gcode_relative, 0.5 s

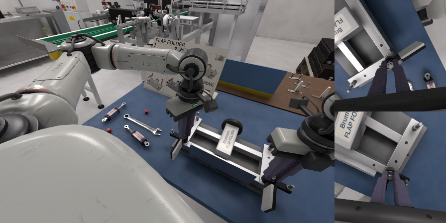R 462 -19 86, 0 0 -100, 56 -83 0, 16. L 389 251 86, 0 0 -100, -99 16 0, 16. Base. Camera 127 61 483, 50 54 -67, 73 -68 0

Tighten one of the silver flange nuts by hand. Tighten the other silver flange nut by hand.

T1 G91 G1 X0.2 Y-0.2 Z-0.3 A0.4 B-0.1 C-57.8 S0.0
T2 G91 G1 X0.3 Y0.4 Z0.0 A-0.1 B0.0 C-57.6 S0.0
